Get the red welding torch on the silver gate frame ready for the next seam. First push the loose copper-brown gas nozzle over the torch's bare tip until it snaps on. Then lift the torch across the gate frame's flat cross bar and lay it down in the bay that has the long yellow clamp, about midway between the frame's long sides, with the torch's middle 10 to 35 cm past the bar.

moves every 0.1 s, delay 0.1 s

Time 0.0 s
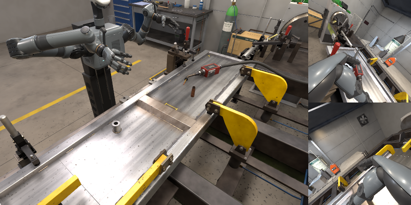C538 R471594452594533506507499400096t517487622i529606624m506607625r482607621e338583461 L531591585534537414412482457096t517513622i529394624m506393625r482393621e468640664

hold
R500498500 L500498500
R500493500e500493500 L500493500e500493500
R500485500e500485500 L500486500e499486500
R500479500e500480500 L500479500e500480500
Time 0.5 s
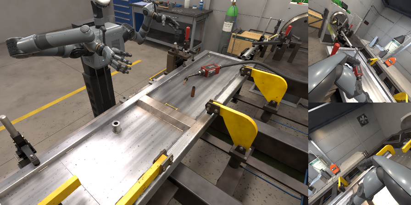C538 R471590452594533506507499400096t517487622i529606624m506607625r482607621e338580461 L531588585535537414412482457096t517513622i529394624m506393625r482393621e468637664

R500475500e500478500 L499475500e503475501
R500475500e500479500 L500475500e503475501
R500477500e500479500 L500476500e502477501
R500478500e500479500 L500478500e501479500
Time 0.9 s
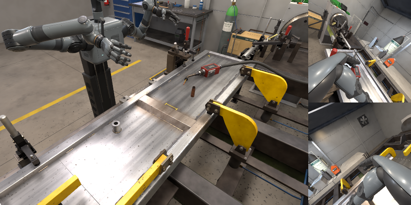C538 R471578452594533506507499400096t517487622i529606624m506607625r482607621e338571461 L531576585535537414412482457096t517513622i529394624m506393625r482393621e469626665

R500480500e500479500 L500479500e500480500
R500480500e500479500 L500480500e499480500
R500479501e500479500 L500479500e500479500
R500480500e500479500 L500480500e499480500
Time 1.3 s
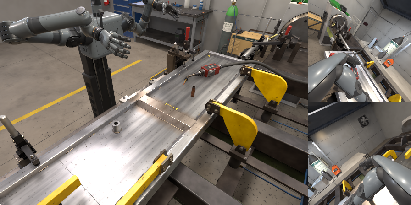C538 R471569452594533506507499400096t517487622i529606624m506607625r482607621e338562461 L531567585535537414412482457096t517513622i529394624m506393625r482393621e469617665

R500480500e500480500 L500480500e499480500
R500480500e499480500 L500481500e499481500
R499481500e499480500 L500481500e499482499
R499485500e499479500 L500485500e495484498
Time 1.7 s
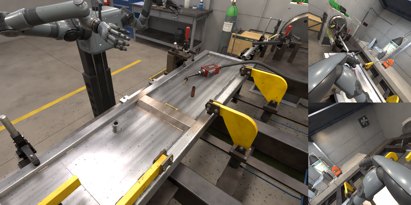C538 R471561452594533506507499400096t517487622i529606624m506607625r482607621e338553461 L531559585534537414412482457096t517513622i529394624m506393625r482393621e469609664

R500491500e500485500 L500491500e495491499
hold
hold
hold
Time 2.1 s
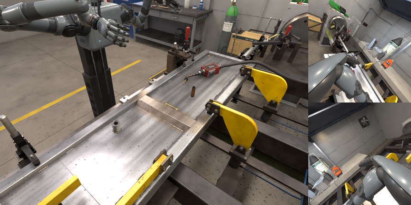C538 R471560452594533506507499400096t517487622i529606624m506607625r482607621e338550461 L531558585534537414412482457096t517513622i529394624m506393625r482393621e468607664

hold
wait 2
Rr501492501
Rr503463497
Rr505438472
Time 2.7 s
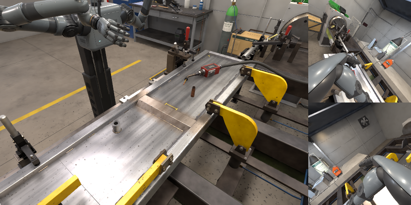C538 R471560452594533506507499400096t517487622i529606623m506607625r483602622e338550461 L531558585535537414412482457096t517513622i529394624m506393625r482393621e468607664

Rr504446451
Rr502472455
Rr500493475
hold
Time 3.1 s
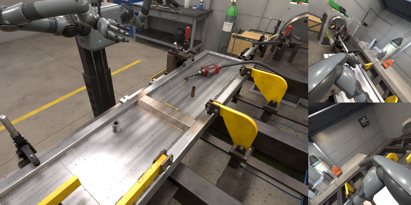C538 R471560452594533506507499400096t517487622i529606624m506607625r487540573e338550461 L531558585535537414412482457096t517513622i529394624m506393625r482393621e468607664

Rr500500495
R499501500501500500500t500505502i499495501m500494500r500501496 L500501499500501500500t500495501i499505501m500506500r501506500
R498502499502501499500t500511502i499489501m500489500 L502502497500503501500t500489502i499511501m500511500r501511500
R497504497505501498500t500511502i499489501m500488500 L504503495500506502500i499512501m500512500r501512500
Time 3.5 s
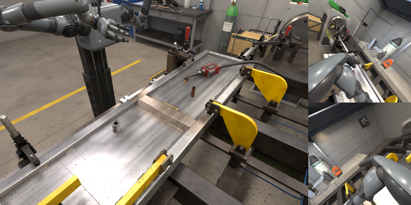C538 R471560452594533506507500400096t517489623i529603624m506604625r487540568e338550461 L531558585533538414411482458096t517510623i529397624m506396625r482397621e468607664

R495507496509502497500t500511500i499488500m500488500 L506505493500508502500t500488500i499512500m500512500r501512500
R493511494513503495500t500510500i499489500m500488500 L508507491500510503500t500489500i499512500m500512500r501512500
R491514493515503494500t500510500i499490500m500489500 L509509488499513504500t500490500i499511500m500512500r501512500
R491515492517503494500t500505500i500496500m500495500 L510510486499515504500t500488500i499511500m500512500r501512500
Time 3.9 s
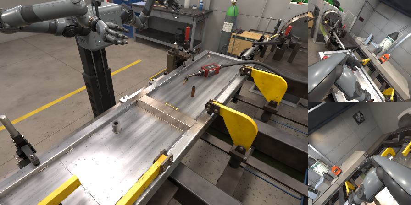C538 R468564450596525508503517402064t517505624i527585625m506586625r487540567e334554462 L534561581517539409407477473063t517494624i527416625m506414625r484414621e470607663

R491514494518503494500t500504500i500497500m500497500 L511511486500515503500t500495500i500501500m500501500r500505500
R492514495518503494500t500503500i500499500 L511511485501515503500t501483498i499507499m500503499r500504500
R493514496517503494500t500502500i500498500m500498500r500500499 L511512484502515503500t500499500i500503500m500504500r500503500
R495513497517503494500t500509499i500495499m500494499r500500497 L510513483503515502500i500501500m500502500
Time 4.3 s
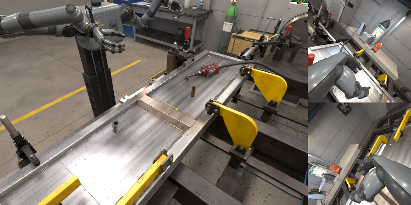C538 R465570448598515509502540408058t517509624i527583625m506584625r487540567e330560464 L537565575497540408404473491045t517482623i526422624m506419624r485421621e476607661

R496513498518503494500t499500500i500499500m500499500r500500499 L510513482504514501500t500489498i499508499m500505499
R496512498518502494500t500499500i500501500m500501500r500500501 L510513481505514500500t499500500i500501500m500501500
R497512498518502494500t500497500e494505504 L510514481506514500500t500501500
R498512499518502494500r500500501e496504503 L509514480506514499500i500496501
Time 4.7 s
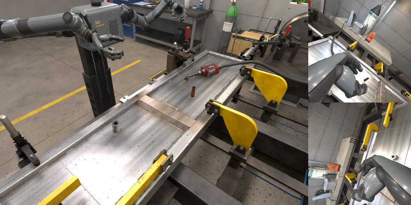C538 R463574447600504507504562422054t517511624i527582625m506582624r487540566e328564465 L541572567477546414405471511038t517479623i526426624m506423624r485423621e484603659

R499512501518501494500e496503503 L509514480507513498500i500498500
R500511501518501494500 L509515480508513497500t500501500
R501511501518501494500 L509516480508512496500
R502510502518501495500 L508516480508511495500
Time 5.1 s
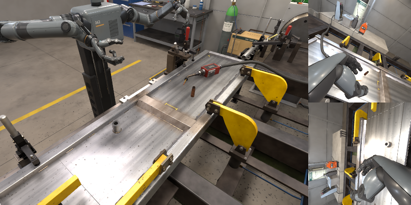C538 R463579447600493504508580441055t517511624i527582625m506583624r487540567e327565466 L544578559462555426408472527044t517483623i526423625m506422624r485423621e493597656

R503510502519500495500 L507515481509511494500
R504509503518500495500 L507515482509510493500
R505509503518500495500 L508515483509509492500
R505509504518500496500 L508516484509509492500
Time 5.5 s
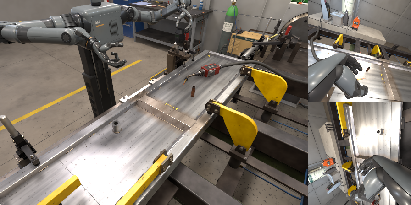C538 R464583448599484501515592465055t517511624i527582625m506583624r487540567e328565465 L547586552456568441411476538044t517483623i526423625m506422624r485423621e500590652

R506509503519500496500 L507515485509509491500
R508509504519499497500 L507515486509508491500
R509508504518499497500 L507515488509507490500
R509508504518499497500 L507515489509507489500
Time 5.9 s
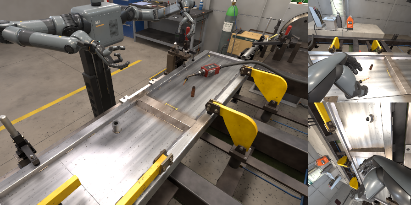C538 R467586449598479496520598492055t517511624i527582625m506583624r487540567e330564463 L551593546459581457414481547044t517483623i526423625m506422624r485423621e506585647

R510509505519499497500 L508515489509507489500
R511508506519499498500 L508514489509507490500
R512508506519499498500 L508514490509507490500
R513508506519499499500 L508514492508507489500
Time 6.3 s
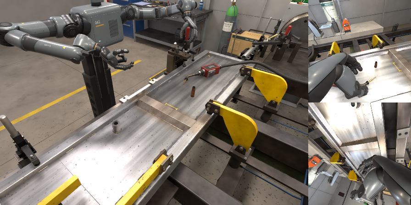C538 R472590451597478491524595519055t517511624i527582625m506583624r487540567e334568459 L555600542468591473417487554044t517483623i526423625m506422624r485423621e510582642

R514509506519499499500 L507514493508507489500
R515509506519499500500 L507513493508507489500
R516509507519499500500 L508513494508507489500
R517509507519499501500 L508513494508508489500
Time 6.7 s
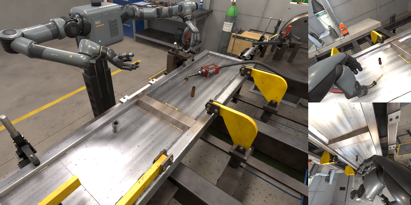C538 R479594454597480485525584549055t517511624i527582625m506583624r487540567e340575454 L559607540483598489422494563044t517483623i526423625m506422624r485423621e513581638

R519510508519500502500 L508514495508508489500
R521510509518500503500 L508513496508507489500
R522510510518499503500 L508514496508507489500
R522510510519499504500 L508513496508508489500
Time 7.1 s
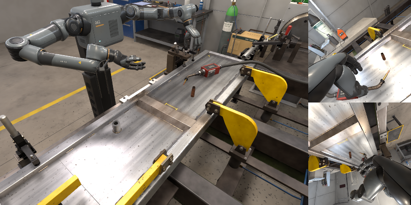C538 R487598457597487482522570568055t517511624i527582625m506583624r487540567e350582449 L563612538497600501428497570044t517483623i526423625m506422624r485423621e515582635

R523511511519500504500 L507513497509508489500
R525512512518501505500 L507513497509508489500
R527513514517502506500 L507513498508508490500
R529513515517502507500 L507513498508509490500e503496495
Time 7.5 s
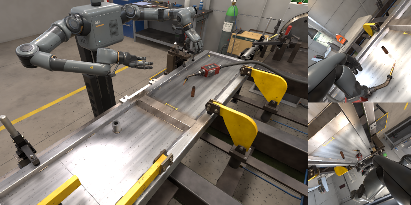C538 R498604462598498479519550585055t517511624i527582625m506583624r487540567e362587445 L566618537514598514437498577044t517483623i526423625m506422624r485423621e517582632

R530514516518502508500 L506514497508510490500e504479497
R531515517517502508500 L506513498508509491500e505467496
R532516519517503509500 L505511499507507492500
R533517521516505510500e523499496 L504510500506506494500e502473495
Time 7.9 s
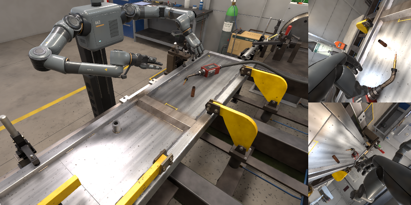C538 R513612470596518478517526595055t517511624i527582625m506583624r487540567e378589443 L570623537531592524448496585044t517483623i526423625m506422624r485423621e518573631

R535517523515506510500e546487498 L503509500505506495500e503470495
R537519525514506511500e550482500 L505505501503504496500e501478495
R537520525513507512500e552483504 L502506501503503497500e501491496
R538520527512509512500 L502502500e500494499
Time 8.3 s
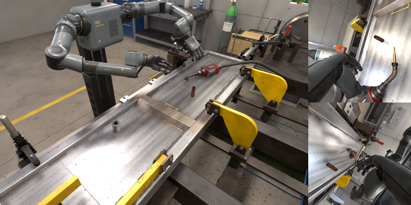C538 R527620479590535476522510597055t517511624i527582625m506583624r487540567e399584443 L572626537538589527453493588044t517484623i526423625m506422624r485423621e519564629

R539522528510511512500 Le500496499
R537523525508511511500
R534525520506510509500
R528528512505507507500
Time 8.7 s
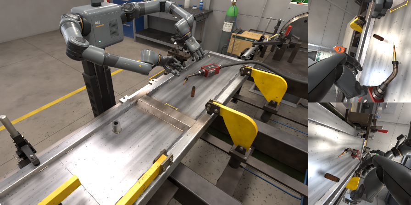C538 R545632491578555468537501593055t517511624i527582625m506583624r487540567e422575451 L572627537539588527454493588044t517484623i526423625m506422624r485423621e519563628

R519528502 L499500500500501500500
R512525496
R507518495
R504510497
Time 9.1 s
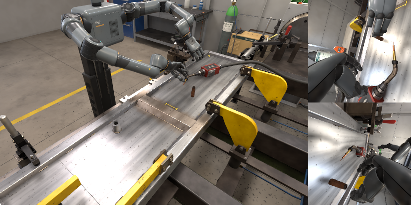C538 R551641491575558468540500592055t517511624i527582625m506583624r487540567e428584457 L572627537539588527455493589044t517484623i526423625m506422624r485423621e519563628

hold
hold
hold
hold
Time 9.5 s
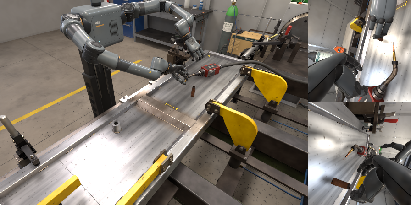C538 R551643491575558468540500592055t517511624i527582625m506583624r487540567e428586457 L572627537539588527455493589044t517484623i526423625m506422624r485423621e519563628

R502504498 L500504500
R505508498 L500510500
R509514498 L499521501500499500500
R512517497 L499530503
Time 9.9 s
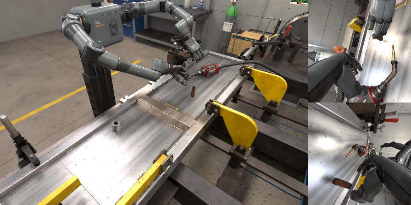C538 R554646490575557468540500592055t517511624i527582625m506583624r487540567e429590460 L572631537539588527454493589044t517484623i526423625m506422624r485423621e519565628

R513520496 L499536503500499500500
R514518495 L499540503
R513515495 L498542503500499500500
R511512495 L499539503
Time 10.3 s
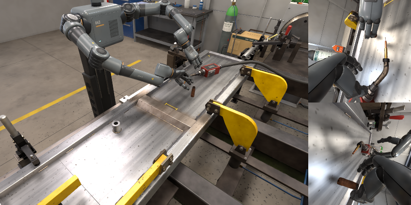C538 R559653488575558468539500592055t517511624i527582625m506583624r487540567e432599467 L572646539538588528453493588044t517484623i526423625m506422624r485423621e521571626

R510510496 L499533502
R510508496 L499526501
R508506497 L499520500
R506504497 L499517500
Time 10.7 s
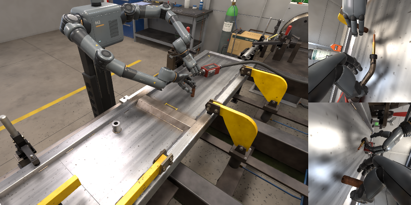C538 R563658486575558468540500592055t517511624i527582625m506583624r487540567e436603474 L571659539538588528453493588044t517484623i526423625m506422624r485423621e521576624

R503503498 L500513500
L500510500
L499506500
hold
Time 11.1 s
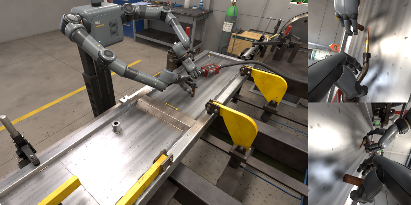C538 R564659486575558468540500592055t517511624i527582625m506583624r487540567e437604476 L571665539539588528453493588044t517484623i526423625m506422624r485423621e521579623

hold
hold
R498500499t500505500i500495500m500495500 Lt500495500i500505500m500505500r500505500
R497500499
Rt500505500i500495500m500495500 Lt500495500m500505500r500505500
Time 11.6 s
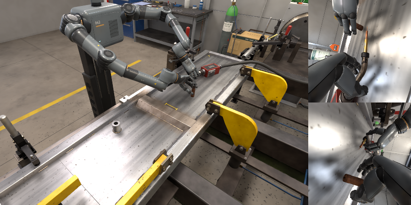C538 R564659486575558468540500592051t517513624i527580625m506580624r487540567e436604475 L571665539539588528453493588040t517482623i526425625m506425624r485425621e521579623

R499500500t500504500i500495500m500495500 Lt500496500i500505500m500505500r500505500
Rt500504500i500495500m500495500 Lt500496500m500505500r500505500
Rt500504500i500495500m500495500 Li500504500m500505500r500505500
Rt500504500i500495500m500495500 Lt500496500i500505500m500505500r500505500
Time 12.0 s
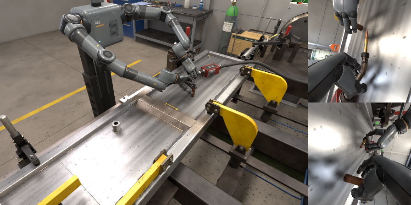C538 R564659485575558468540500592038t517518624i526573625m506573624r487540567e436604475 L571665539539588528453493588028t517476624i525431625m506432624r486432621e521579623

Rt500504500i500495500m500495500 Lt500496500m500505500r500505500
Rt500504500i500495500m500495500 Lt500496500i500505500m500505500r500505500
Rt500504500i500495500m500495500 Lt500496500i500505500m500505500r500505500
Rt500504500i500495500m500495500 Lt500496500i500505500m500505500r500505500
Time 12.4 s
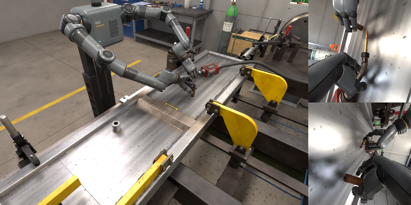C538 R564659485575558468540500592029t517522624i525568625m506568624r487540567e436604475 L571665539539588528453493588019t517472624i525436625m506437625r486438621e521579623

Rt500504500i500495500m500495500 Lt500496500i500505500m500505500r500505500
Rt500505500i500495500m500495500 Lt500495500i500505500m500505500r500505500
Rt500505500i500495500m500495500 Lt500495500i500505500m500505500r500501500
Rt500505500i499495500m500495500 Lt499500500i500505500m500500499
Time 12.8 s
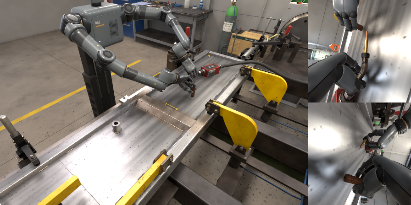C538 R564659485575558468540500592018t517527624i525562625m506562625r487540567e436604475 L571665539539588528453493588010t517468624i524442625m506442625r486442622e521579623

Rt499500500i500499500m500495500 Li499505500
Rt500505499i500497499m500499499 Lt500493498i500502499m500503499r500502499
Rt501512497i500494498m500496498r500500497 Lt501486496i500504497m500506498
Rt502520494i499491497m500494496 Lt502480494i499507496m500508498r500503499
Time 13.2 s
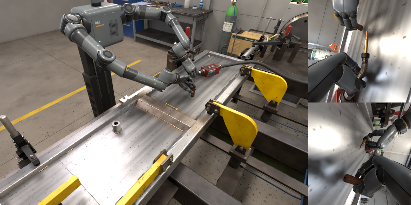C538 R564659486575558468540500592016t517528624i525561625m506559625r487540567e436604475 L571665539539588528453493588007t517468624i524447624m506442625r486442621e521579623

Rt502519494m500492496r500500497 Lt502480493
Rt502519494i499489496m500491496r500500497 Lt502482494m500507497r500504498
Rr500500497
Rr500500497 L500498499m500508496
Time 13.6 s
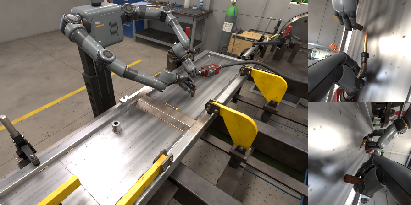C538 R564659486575558468540500592013t516530623i525560625m506559624r487540563e436604475 L571665539539588528453493588003t517465623i524448623m506443625r486441621e521579623

Rr500500497 L500497499
hold
Rt503519494r500501497
hold
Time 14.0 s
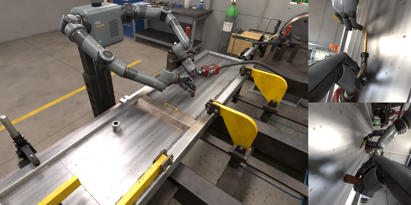C538 R564659485575558468540500592013t516530623i525560625m506559624r487540559e436604475 L572665539539588528453493588003t517465623i524448623m506443625r486441621e521579623

hold
R499497500501501500500r500501499 L499497500500499500500
R499495500503502501500
R499491500505504502500
